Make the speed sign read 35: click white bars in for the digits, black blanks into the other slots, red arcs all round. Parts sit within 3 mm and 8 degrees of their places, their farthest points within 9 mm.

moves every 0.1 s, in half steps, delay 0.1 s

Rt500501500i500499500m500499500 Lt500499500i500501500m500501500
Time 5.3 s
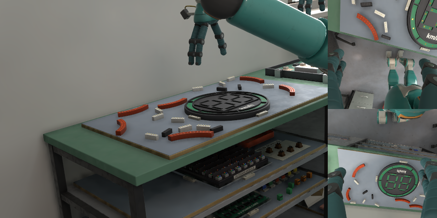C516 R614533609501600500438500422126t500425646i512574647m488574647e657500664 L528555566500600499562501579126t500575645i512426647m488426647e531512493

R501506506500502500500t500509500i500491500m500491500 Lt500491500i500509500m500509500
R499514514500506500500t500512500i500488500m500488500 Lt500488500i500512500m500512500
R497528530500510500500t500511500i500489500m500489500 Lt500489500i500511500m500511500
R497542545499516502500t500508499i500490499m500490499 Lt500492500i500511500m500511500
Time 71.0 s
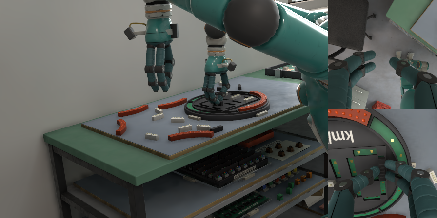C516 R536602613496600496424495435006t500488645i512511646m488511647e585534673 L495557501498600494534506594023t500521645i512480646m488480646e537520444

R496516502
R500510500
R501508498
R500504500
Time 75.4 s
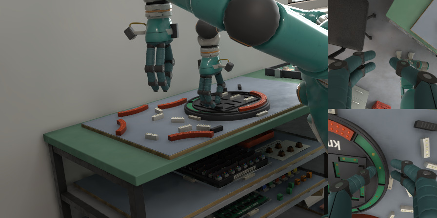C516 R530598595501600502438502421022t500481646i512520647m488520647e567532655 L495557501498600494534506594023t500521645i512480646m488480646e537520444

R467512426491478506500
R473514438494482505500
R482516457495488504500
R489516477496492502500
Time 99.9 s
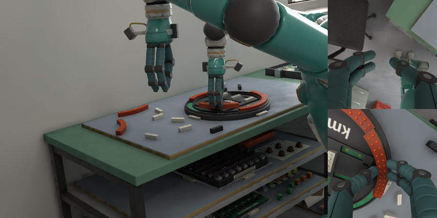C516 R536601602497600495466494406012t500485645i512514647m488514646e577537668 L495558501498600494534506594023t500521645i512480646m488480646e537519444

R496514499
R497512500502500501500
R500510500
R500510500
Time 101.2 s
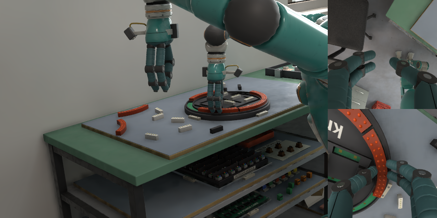C516 R535605602496600496466495406015t500483646i512515647m488516646e577539667 L495558501498600494534506594023t500521645i512480646m488480646e537519444

Rt500497500m500503500
Ri500503500m500502500
hold
R500494500501500498500m500501500
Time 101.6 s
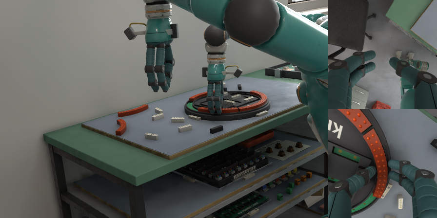C516 R535605602496600496466495406021t500480646i512519647m488519647e577539667 L495558501498600494534506594023t500521645i512480646m488480646e537519444

R501480498508500496500
R502474504512500494500
R505478516516500492500
R507490520516500492500
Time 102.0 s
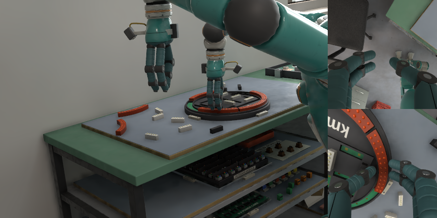C516 R536600604500600504466504406022t500480646i512519647m488519647e575536665 L495558501498600494534506594023t500521645i512480646m488480646e537519444

R505500516512500494500
R503508510508500496500
R502510504
R502514501
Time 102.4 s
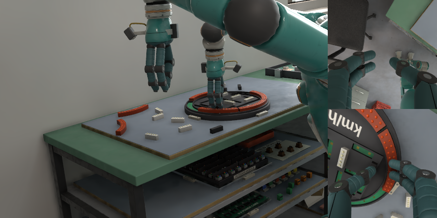C516 R537601606503599510466511407022t500480646i512519647m488519647e573536663 L495558501498600494534506594023t500521645i512480646m488480646e537519444

R500520500
R500526503
R501532506i500503501
R502534507i500504502m500504502
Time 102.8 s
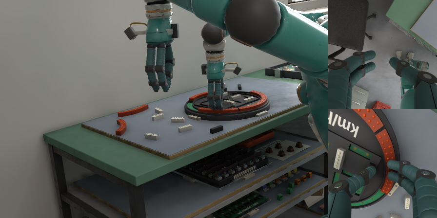C516 R537603605502600509466509406019t500480646i512516644m488516644e573537664 L496557501498600495534506594023t500521645i512480646m488480646e537519444

R501534508i500506504m500505503
R498502503500500500500t500499500i500507504m500507504
Ri500509505m500508504
Rm500508503
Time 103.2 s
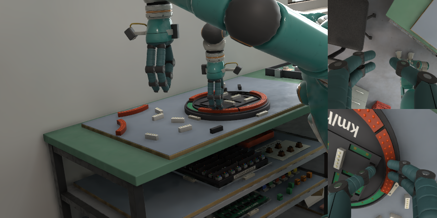C516 R536602606502600509466509406022t500479645i512518646m488518646e574537664 L495558501498600494534506594023t500521645i512480646m488480646e537520444

Ri500507503
Ri500507503m500506502
R500506500i500508503m500506502
R500504500
R500504500m500506502
R500502500i500508502
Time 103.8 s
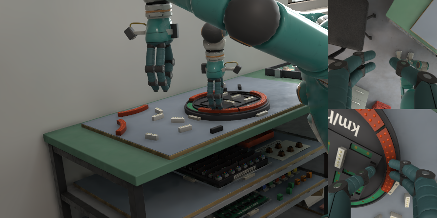C516 R536602606502600509466509406024t500479645i512519647m488520647e574537664 L495557501498600494534506594023t500521645i512480646m488480646e537519444

R500500500
R500500500m500504501
R500494500
R501482498m500501500
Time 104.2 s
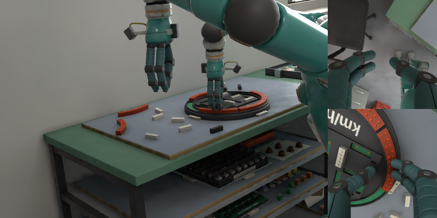C516 R536601606502600509466509406029t500479645i512525649m488524648e574536664 L495558501498600494534506594023t500521645i512480646m488480646e537519444

R500472500i500498499m500497499
R500468500i500495498m500496498
R500478500i500494498
R500492500m500498499
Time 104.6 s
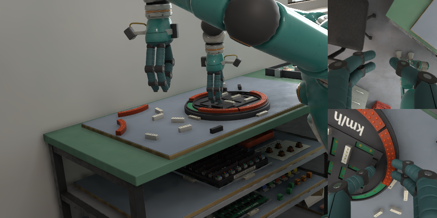C516 R536595606502600509466509406026t500479645i512522647m488521647e574534664 L495557501498600494534506594023t500521645i512480646m488480646e537519444

hold
R500500500
Rt500501500i500498500m500498500
R496496499t500503499i500498499m500498499
R486490499498500499500t500501500i500499500m500499500
R467490498496500499500t500503499i500498499m500498499
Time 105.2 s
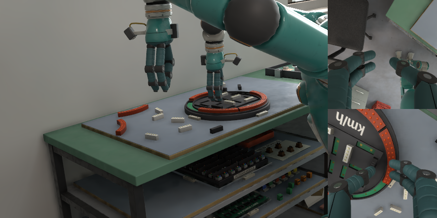C516 R536594606502600509466509406021t500480645i512519646m488519646e574533663 L495557501498600494534506594023t500521645i512480646m488480646e537519444

R450496498493500502500t500506498i500495499m500495499
R434504496492498504500t500500501i500500501m500500501e480508483
R420512493490498503500t500498501i500501501m500501501e470512473
R412518495490500503500
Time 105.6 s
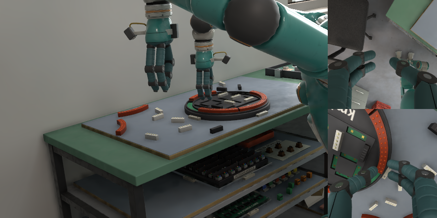C516 R524594605501600504467504406017t500483645i512517646m488517646e569535659 L495558501498600494534506594023t500521645i512480646m488480646e537519444

R412524495489500504500
R426528495490498503500
R442528497493498502500
R460524498495500504500
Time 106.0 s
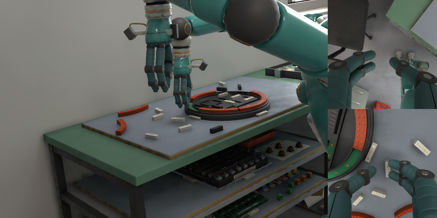C516 R506599604500600497468497405020t500481645i512518647m488518647e563541653 L495558501498600494534506594023t500521645i512480646m488480646e537519444

R478520499
R493512500499500502500
hold
R500500500
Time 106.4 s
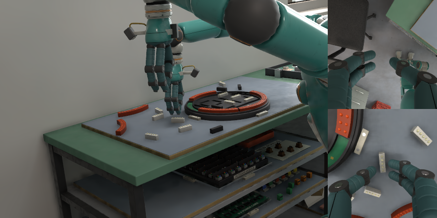C516 R502603603499600495468495406020t500481645i512518647m488518647e562543652 L495558501498600494534506594023t500521645i512480646m488480646e537519444

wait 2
R501510498
R504524498499498502500
R503530500
R502528501500498500500
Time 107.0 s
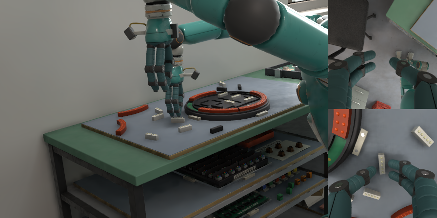C516 R503605603498600495468494405020t500481645i512518647m488518647e562545652 L495558501498600495534506594023t500521645i512480646m488480646e537519444

R500520500e498502499
hold
hold
hold
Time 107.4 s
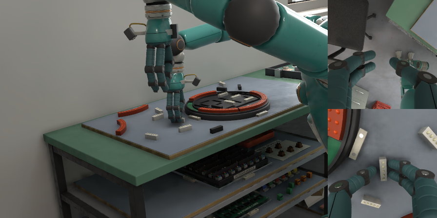C516 R503610603498600495469494405020t500481645i512518647m488518647e562546652 L495558501498600495534506594023t500521645i512480646m488480646e537520444

Rt500501500i500498500m500498500
Rt500505500i500495500m500495500
Ri500495500m500495500
Rt500505500i500494500m500495500
Rt500505500i500494500m500495500
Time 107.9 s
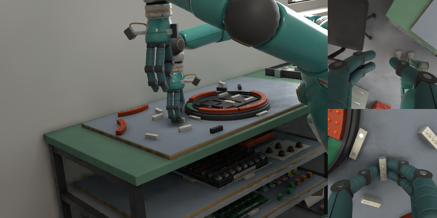C516 R503609603498600494469494405012t500485645i512514647m488514647e562546652 L495558501498600495534506594023t500521645i512480646m488480646e537519444

Rt500505500i500494500m500495500
Rt500502499i500498499m500498499
Rt500508496i500494497m500494497
Rt500514493i500489494m500490495
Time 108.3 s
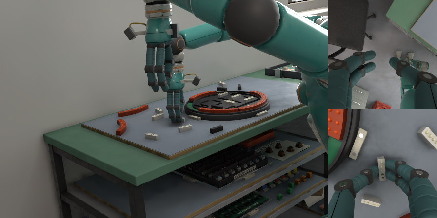C516 R503609603498600494469494405008t500486646i512512647m488512647e562546652 L495558501498600494534506594023t500521645i512480646m488480646e537519444

Rt500516492i500487494m500488494
Rm500488495
R500492500
R502484501t500515493
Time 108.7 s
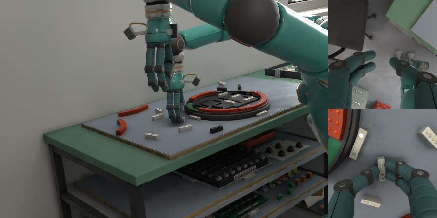C516 R503609603498600495469494405007t500488645i512511646m488511646e562546652 L495558501498600494534506594023t500521645i512480646m488480646e537520444

R509472504500496500500
R517464510500492500500
R525462516500482500500
R532468521500470500500
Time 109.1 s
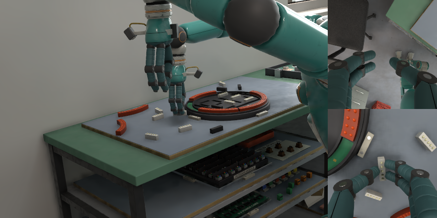C516 R506602605498600494476494403007t500488645i512511646m488511646e565542655 L495558501498600495534506594023t500521645i512480646m488480646e537519444

R539474524500462500500
R543480526500462500500
R544486528500462500500
R543492529500462500500e537492534
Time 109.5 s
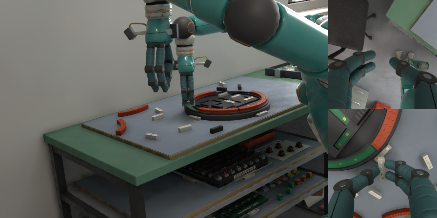C516 R515597611500600494504494400007t500488645i512511646m488511646e571541663 L495558501498600495534506594023t500521645i512480646m488480646e537520444

R543496529500462500500e538492533
R546496529500464500500
R546500529501464498500
R546502529501462498500
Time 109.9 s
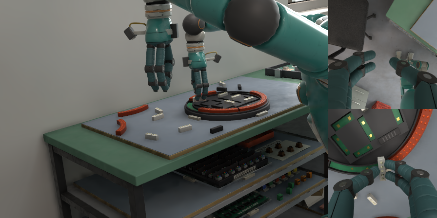C516 R525597617502600494531494405007t500488645i512511646m488511646e579540670 L495557501498600495534506594023t500521645i512480646m488480646e537520444

R544504528500462500500
R544508528500464500500
R538510526502468501500
R532512521500472500500
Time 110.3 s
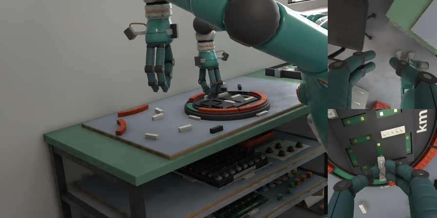C516 R534598623503600495555494417007t500488645i512511646m488511646e588541676 L495558501498600495534506594023t500521645i512480646m488480646e537520444

R521510513500480500500
R510510507501488498500
R503506502501494498500
R502502501
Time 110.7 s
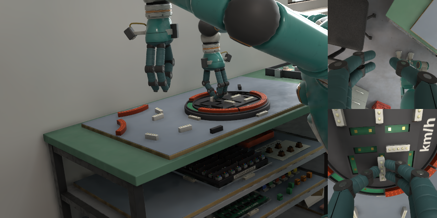C516 R537600625504600495564494423007t500488645i512511646m488511646e590542677 L495558501498600495534506594023t500521645i512480646m488480646e537520444

hold
hold
R501510498501502498500e496498499
R502518497502504497500e491500496
R502518497502504497500
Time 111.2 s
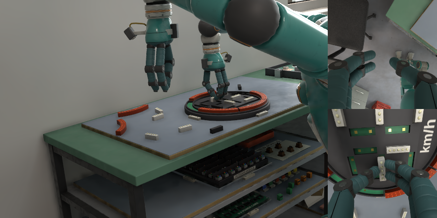C516 R537601625505600496563494423007t500488645i512511646m488511646e590542677 L495557501498600495534506594023t500521645i512480646m488480646e537519444

R500512497
R500510500
R500508500
R500506500
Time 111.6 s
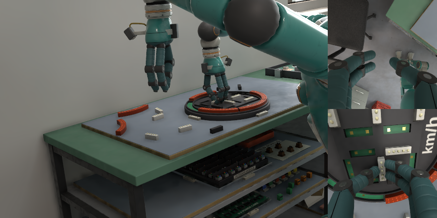C516 R538604625506600497562494422007t500488645i512511646m488511646e589543677 L495558501498600494534506594023t500521645i512480646m488480646e537520444

R500502500
hold
hold
Rt500508497i500494498m500494498
R500500500t500499500i500499500m500499500
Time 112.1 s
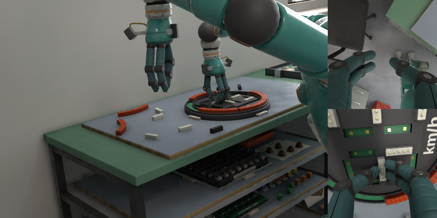C516 R538604625506600497562494422007t500488645i512511647m488512646e589543677 L495558501498600494534506594023t500521645i512480646m488480646e537520444

Rt500498500i500501500m500501500
Rt500497500i500503500m500503500
Rt500497500i500504500m500504500
hold
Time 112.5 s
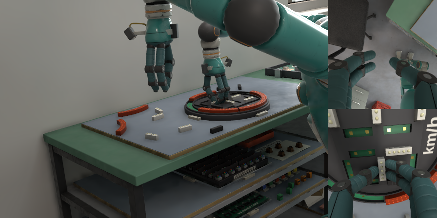C516 R538604625506600497562494422012t500485645i512514647m488514647e589543677 L495558501498600494534506594023t500521645i512480646m488480646e537520444

Rt500497500
hold
R500494500502500501500
R500482500505498506500
R496476505510498510500i500501499
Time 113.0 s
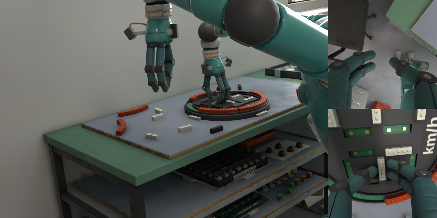C516 R538604625506600497562494422017t500482645i512516647m488516647e589542677 L495558501498600494534506594023t500521645i512480646m488480646e537520444

R491480513513498512500
R488490516512498511500t500500501i500501500m500501500
R491498513508498509500
R494506508505498506500
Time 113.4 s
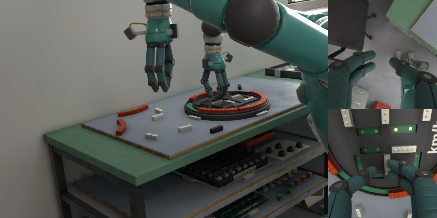C516 R535600627497600506564507423018t500482645i512517646m488517647e590540677 L495558501498600494534506594023t500521645i512480646m488480646e537520444

R498512503
R499516502
R500520500i500501500
R500526500
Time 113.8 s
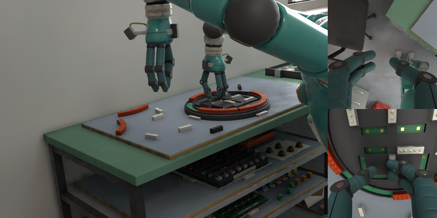C516 R535601628494600507564509424016t500482646i512515646m488515646e590541677 L496557501498600495534506594023t500521645i512480646m488480646e537520444

R499532502i500504502
R499534502i500506503m500505503
Ri500507504m500507504
R499530504i500509504m500508504
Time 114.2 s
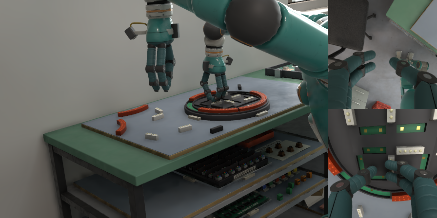C516 R535602628494600507564509424013t500482646i512512644m488512644e590541677 L496557501498600495534506594023t500521645i512480646m488480646e537520444

Ri500510505m500510505
Ri500511505m500511505
R499518504t500499500i500514506m500513505
R499498504i500515506m500514506
R494484491501502498500i500515505m500514505e490488493
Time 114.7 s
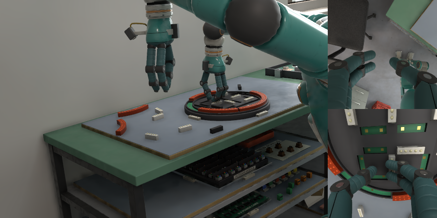C516 R534601629495600507564509424018t500481646i512516647m488517647e590541677 L495558501498600494534506594023t500521645i512480646m488480646e537520444

R487478468498502499500t500499500i500513503e471486481
R472480444497504498500i500506501m500505501e448494469
R458488429495508496500i500495498m500495498e430500456
R452494420494508495500i500492497m500492497e428504447
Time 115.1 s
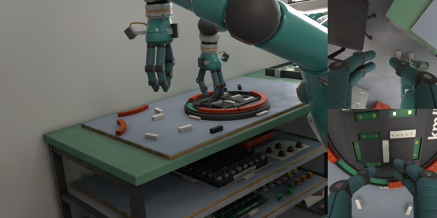C516 R529598618497600505562506421028t500481646i512526649m488525649e580540670 L496558501498600494534506594023t500521645i512480646m488480646e537519444

R452496417494508495500i500492498e428504439
R452500417494508495500i500496499e435506440
R453506418492508497500e439508435
R452508417492508497500e446510435
